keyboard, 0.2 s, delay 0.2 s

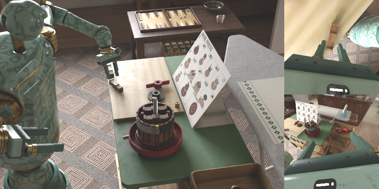R -264 721 779, 82 38 43, 54 -26 -80, 110. L -175 1096 1646, 18 95 -25, -82 0 -57, 38. Base. Camera 1172, -2 60 80, 100 3 0

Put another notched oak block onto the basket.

L> f13 e1
